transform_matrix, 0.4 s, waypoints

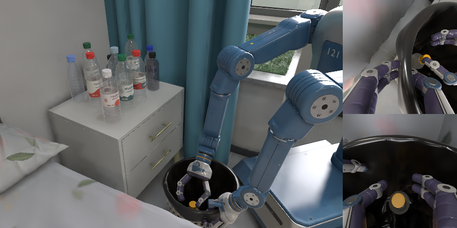R 590 -67 253, 52 53 -67, 71 -70 1, 48, tips 0 -33 145, 12 32 147, -12 32 147. L 562 33 259, 39 -36 -85, -28 -92 26, 1, tips 0 10 147, 12 -7 147, -12 -9 147. Camera 858 545 1045, -26 -81 -53, -95 30 0
right matrix: 0.465 0.714 0.524 0.590 0.479 -0.701 0.529 -0.067 0.745 0.006 -0.667 0.253; gripper: 0.048; thumb: 0.000 -0.033 0.145; index: 0.012 0.032 0.147; middle: -0.012 0.032 0.147
left matrix: 0.876 -0.279 0.394 0.562 -0.132 -0.924 -0.360 0.033 0.464 0.263 -0.846 0.259; gripper: 0.001; thumb: 0.000 0.010 0.147; index: 0.012 -0.007 0.147; middle: -0.012 -0.009 0.147

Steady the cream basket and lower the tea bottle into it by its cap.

right matrix: 0.463 0.717 0.521 0.576 0.478 -0.697 0.534 -0.081 0.746 0.002 -0.666 0.366; index: 0.012 0.033 0.147
left matrix: 0.875 -0.279 0.396 0.563 -0.131 -0.924 -0.360 0.033 0.466 0.263 -0.845 0.259; gripper: 0.000; thumb: 0.000 -0.021 0.128; index: 0.012 0.016 0.135; middle: -0.012 0.014 0.135
